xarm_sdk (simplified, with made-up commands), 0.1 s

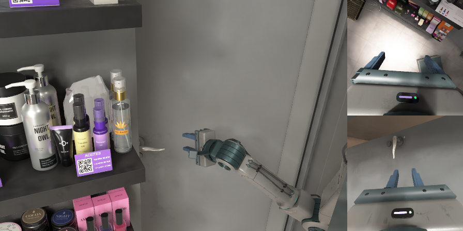R 571 -430 1061, 81 -50 -30, 19 -26 95, 36. L 439 380 1217, 41 -6 -91, -32 -94 -8, 110. Camera 261 480 1688, 32 -82 -48, -92 -38 2
right.set_servo_cartesian([570.5, -430.0, 1060.9, 107.6, -7.0, 56.1])
right.set_gripper_position(278)
left.set_servo_cartesian([438.6, 380.0, 1217.4, -174.7, -23.9, -20.7])
left.set_gripper_position(850)

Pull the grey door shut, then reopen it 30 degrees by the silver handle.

right.set_servo_cartesian([590.5, -408.4, 1052.6, 117.2, -8.5, 48.3])
left.set_servo_cartesian([438.8, 380.1, 1217.2, -174.7, -23.9, -20.8])
